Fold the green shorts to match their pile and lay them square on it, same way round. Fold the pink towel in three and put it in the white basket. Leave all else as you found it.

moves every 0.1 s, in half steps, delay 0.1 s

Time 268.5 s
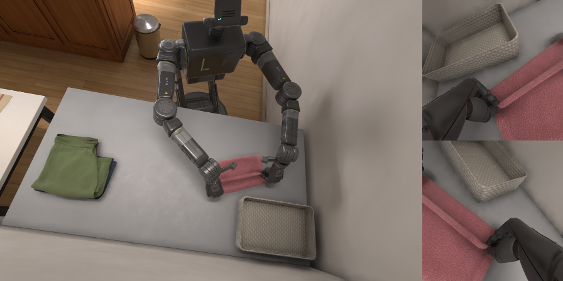C568 R536753288503595532534530411000t514538625i523553626m501551625r487547621l473549609e475694354 L598753303481594527486470594000t515461625i522449626m502451624r487453621l472451610e617698391

L500498503
hold
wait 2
R500498500497500500500t506541477i496473487 L499498501497500497500t505459477m503510495
R500498500493500501500t504530485i497482492m503495497r500505501l499505501 L500498500495500497500t503470485i497516492m502504497r500495501l499495500
R500498500493500501500t502507496i499500498m502506499r499515501l498511501 L501496499493500495500t501493496i499497499m502492500r499486501l498486501
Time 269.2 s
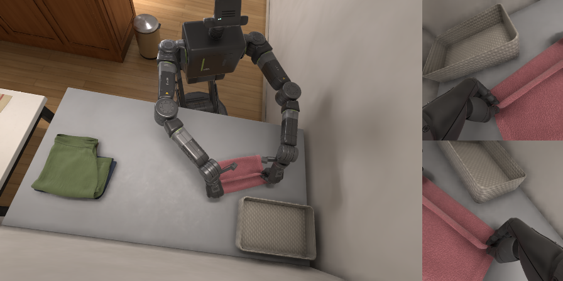C568 R536753287503595531534528410000t514538625i522553626m502551625r487547622l472549609e475694354 L598753303482595526486472595000t516461625i522449626m502451625r487453621l472451610e617698391

R500496500493500501500t501490500i500513499m502513500r500517501l499516500 L501496499493498495500t499511500i497487500m501484501r500484501l500479501
R500496497492500500500t502487500i501512499m501515501r501511499l501517500 L499496499493498495500t498515500i495486499m501483500r501490499l501486500
R501496499492500500500t501485501i500514499m501511501r501508499l502507499 L500498500493498495500t499517500i497487498m501487500r501491499
R501496499492500500500t500494500i500505500m500504500l501505499 L500498500493500495500t500507500i499494499m501495500l501498499
R501496501493500501500t500499500 L500496500492500497500t500501500i500499500m500500501
